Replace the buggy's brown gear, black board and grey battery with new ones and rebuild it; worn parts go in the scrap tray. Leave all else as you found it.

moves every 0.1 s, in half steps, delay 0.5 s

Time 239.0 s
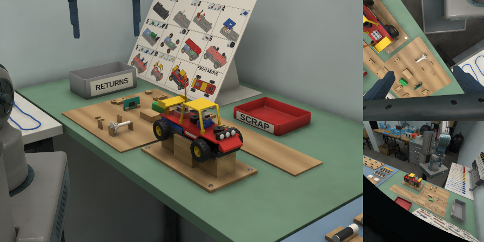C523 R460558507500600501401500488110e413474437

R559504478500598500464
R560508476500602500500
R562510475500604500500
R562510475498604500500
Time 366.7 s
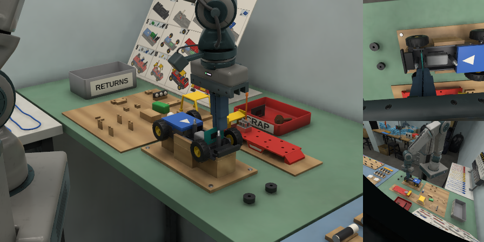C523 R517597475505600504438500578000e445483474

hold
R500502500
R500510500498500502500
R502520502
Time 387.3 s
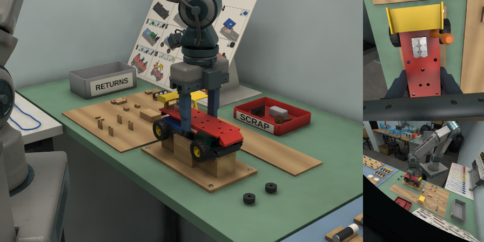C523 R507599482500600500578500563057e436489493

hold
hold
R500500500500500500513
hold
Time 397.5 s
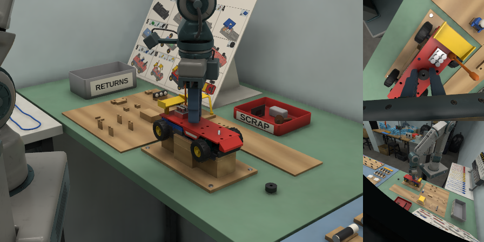C523 R505596485500600500528500596021e437482478

R500504500498622500500
R500504500498624500500
R500504500498616500500
R500504500500572500500
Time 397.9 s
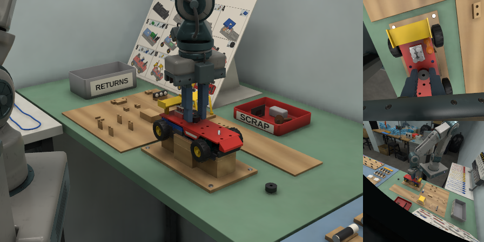C523 R505596485500600500588500548021e434484485

R500502500500528500500
hold
hold
R500502500500500500510
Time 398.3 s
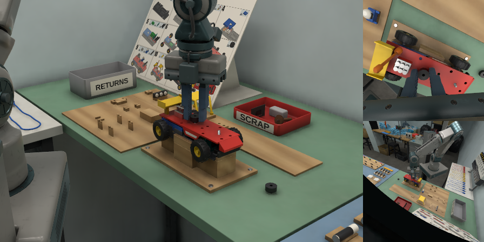C523 R505596485500600500588500452021e432490497

R500502500500500500506
hold
hold
R500500500500492500500
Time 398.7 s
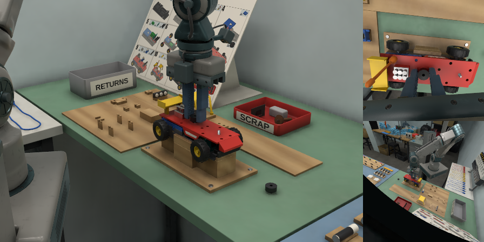C523 R505596485500600500576500435021e431493502

R500500500500450500500
R500500498500406500500
R500500498500384500500
R500500500500378500500
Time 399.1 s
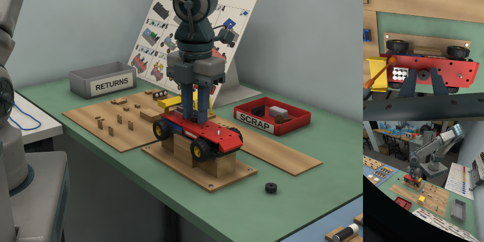C523 R505596485500600500576500434027e431493502

R500500502500378500500
R500498500500380500500
R500498500500380502500
R500500500500378502500
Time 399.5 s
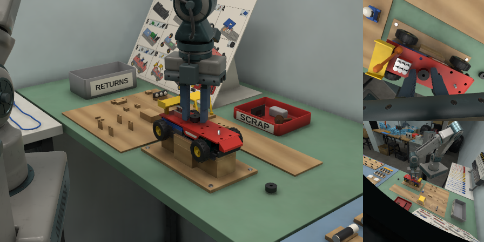C523 R505596485500600500597500475027e432490497

R500500500502378502500
R500500500502380500500
R500500500500380500500
R500500500500380500500
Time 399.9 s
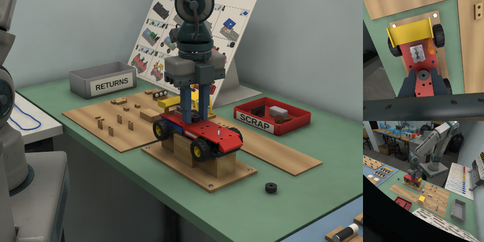C523 R505596485500600500580500560027e434484486

R500500500500378502500
R500500500500378502500
R500500500500380500500
R500500500502380500500
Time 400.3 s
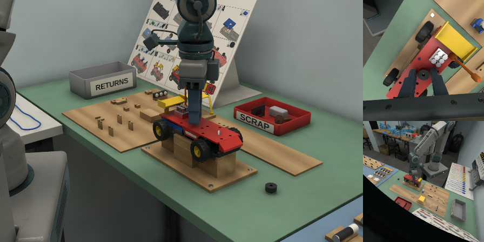C523 R505596485500600500504500600027e437482477

R500500500502378500500
R500500500500378500500
R500500500500380500500
R500500500500380502500
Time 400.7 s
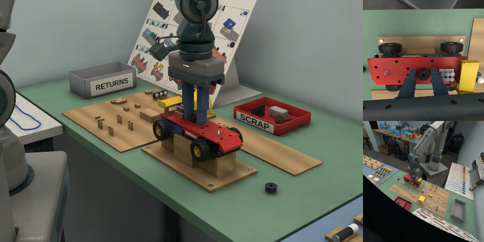C523 R505596485500600500425500566027e439481472

R500500500500378500500
R500500500502378500500
R500498500502380500500
R502500500500388500473
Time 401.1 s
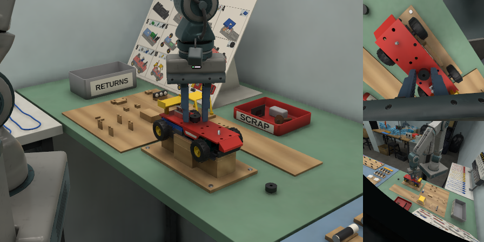C523 R505596485500600500402500483027e441480467

R500500500500428500500
R498500500500472500500
hold
R500500500500508500500
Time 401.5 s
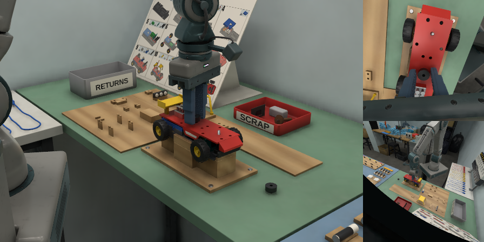C523 R505596485500600500452500412027e442480464

R500500500500550500500
R500500500500596500500
R500500500500618500500
R500500500500620500500
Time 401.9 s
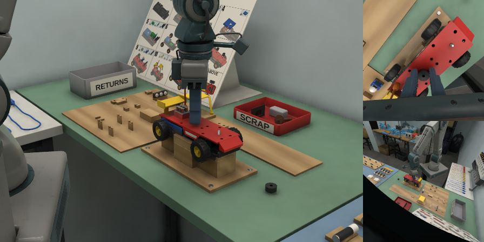C523 R505596485500600500493500400021e443480462

R500500500500620500500
R500500500500622500500
R500500500498622500500
R500500502498622500500
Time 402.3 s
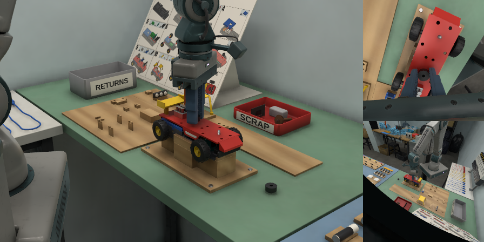C523 R505596485500600500459500409021e442480463

R500500502498622500500
R500500502500620498500e489504527
R500500500500620498500
R500500500500622498500
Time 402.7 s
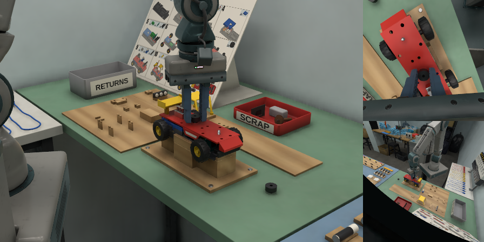C523 R505596485500600500401500486021e441480466

R502500500498622500500
R502500500498620500500
R500500500498620500500
R500500500500622498500
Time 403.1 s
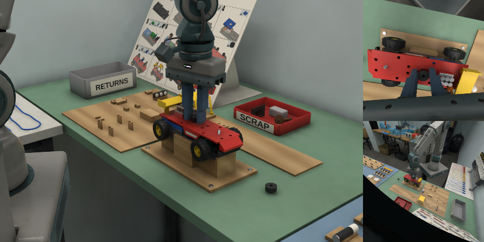C523 R505596485500600500426500568021e439481471

R500500500500622498500
R500500500500622500500
R500500500498622500500
R500500500498620500500
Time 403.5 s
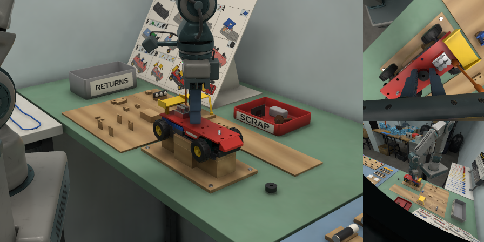C523 R505596485500600500506500600021e437482476

R500500498500620500500e486526554
R500500498500622500500
R500500498498622500500
R500500500498612500500
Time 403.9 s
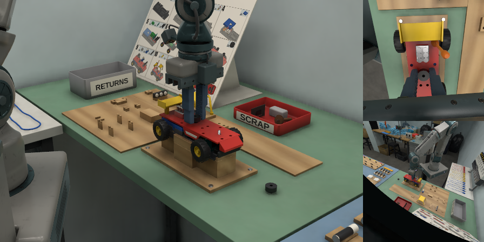C523 R505596485500600500575499566021e435484483

R500500500500572500500
hold
R500500498500504502500
hold
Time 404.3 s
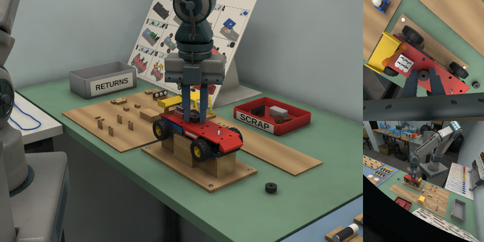C523 R505596485501600501596500472021e432489494

hold
hold
R498500500500500500510
R498500500500500500506
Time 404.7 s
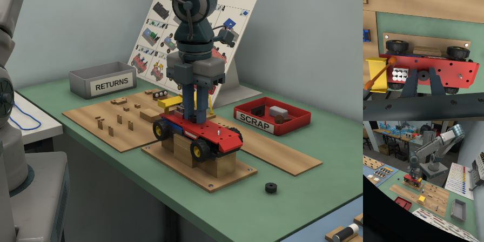C523 R505596485501600500576500434021e430493502

hold
hold
R500500500500492502500
R500500500500450502500
R502500498500406500500
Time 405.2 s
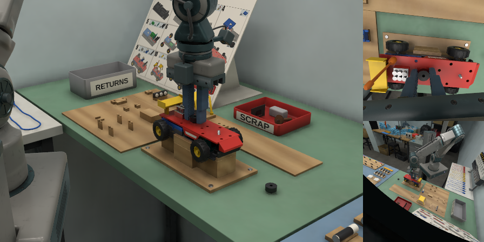C523 R505596485501600500575499434029e430493502

R500498498502382500500
R500498500500378500500
R500500502500380500500
R500500500500380500500
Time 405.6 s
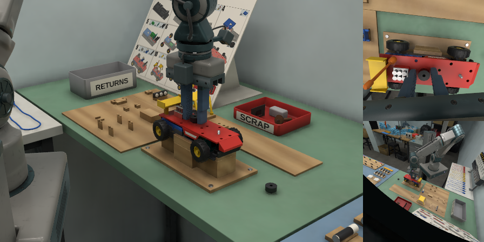C523 R505596485500600500576500435027e431493502

R500498500500378502500
R500498500500378502500
R500500500502380500500
R500500500502380500500
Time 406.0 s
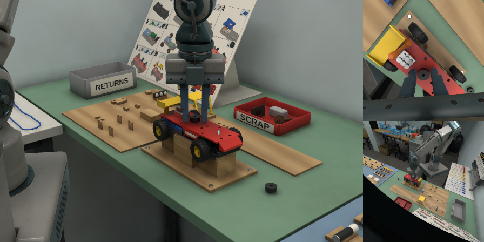C523 R505596485500600500600500508027e433487491

R500500500500380500500
R500500500500378502500
R500500500500378502500
R500500500500380500500
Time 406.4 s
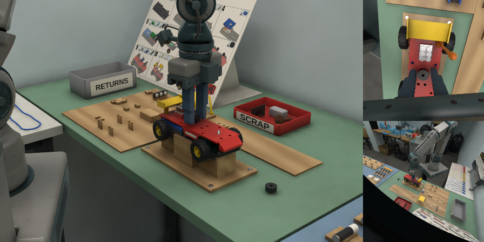C523 R505596485500600500556500583027e436483481

R500500500500380500500
R500500500502378500500
R500500500502378500500
R500500500500380500500
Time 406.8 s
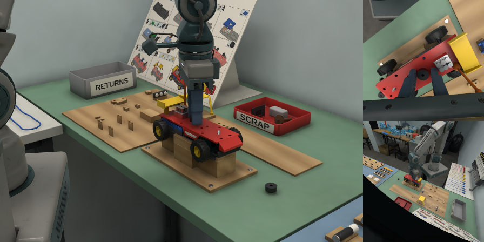C523 R505596485500600500471500596027e438481474

R500500500500380500500
R500500500500378502500
R500500500500378500500
R500500500500380500500
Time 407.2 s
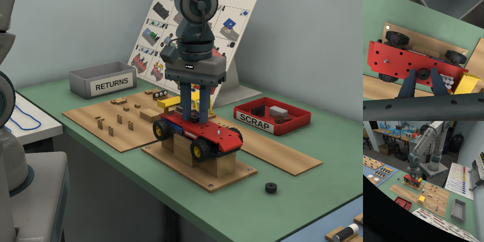C523 R505596485500600500407500537027e440481469

R500500500500380500500
R500498500502386500473
R500498500502428500500
R500500498500474500500
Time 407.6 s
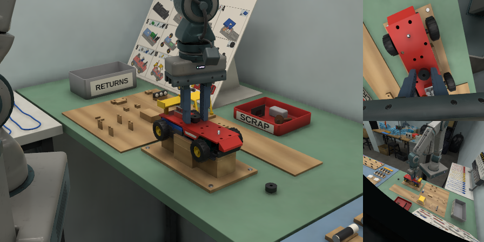C523 R505596485500600500413500451027e441480466

R500500500
R500500500500508500500
R500500500500550500500
R500500500500594500500
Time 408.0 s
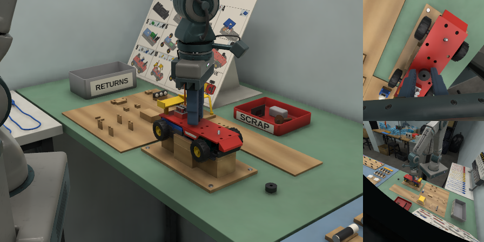C523 R505596485500600500472500404027e442480462

R500500500498616500500
R500500500498622500500
R500500500500622500500
R500500500500622500500
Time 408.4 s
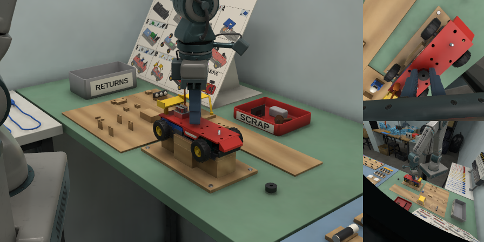C523 R505596485500600500491500400021e443480462

R500500500500620500500
R500500500500620500500
R500500500500622500500
R500500500500622500500
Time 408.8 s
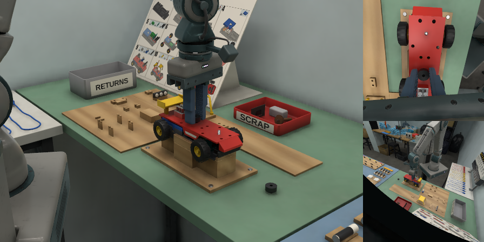C523 R505596485500600500424500435021e442480465

R500500500500622500500e492504530
R500500500500622500500
R500500502498620500500
R500500500500620500500
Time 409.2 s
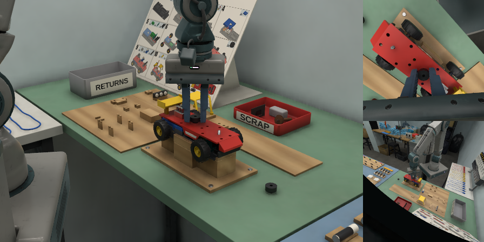C523 R505596485501600500400501507021e440480468

R500500500500622500500
R500500500500622500500
R500500500498620500500
R500500500500620500500
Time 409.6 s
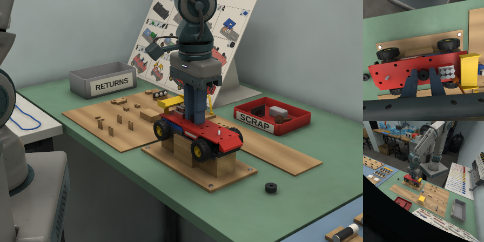C523 R505596485501600500453500588021e438481474

R500500500500622500500
R500500500498622500500
R500500500498620500500
R500500500500620500500
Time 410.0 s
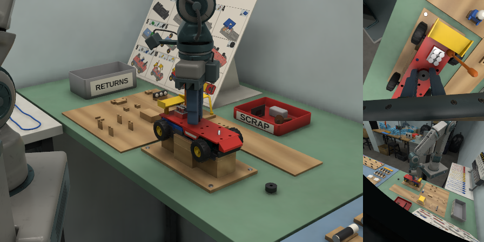C523 R505596485500600500539500592021e436483480

R500500498500622500500
R500500500498614500500
R500500500498572500500
hold
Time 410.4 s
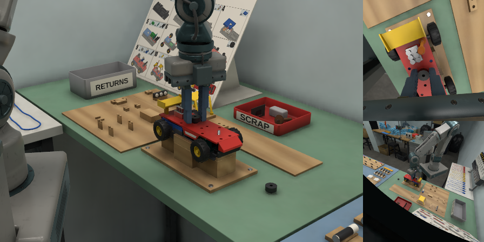C523 R505596485500600500596500527021e434486488

R500500500500504500500
hold
hold
R500500500500500500510
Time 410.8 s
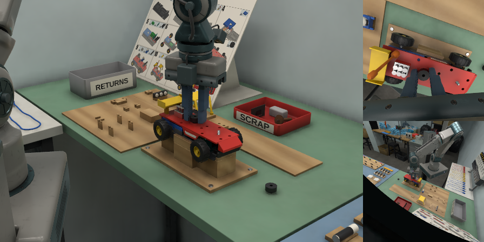C523 R505597485500600500583500444021e431491499

R500500500500500500506
hold
hold
R500500500500490500500
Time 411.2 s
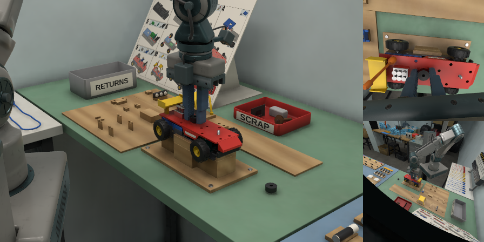C523 R505597485500600500575500434021e431493501

R500500498500450500500
R500500498500406500500
R500498498500384500500
R498498500500380502500
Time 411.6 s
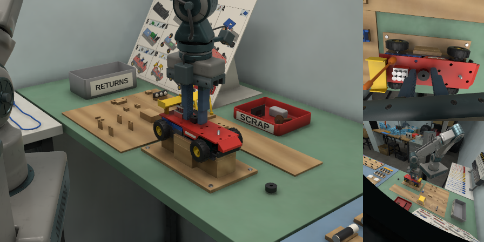C523 R505597485500600500575500434027e431493501

R500500500500378502500
R502500500502378500500
R500500500502380500500
R498498500500380500500
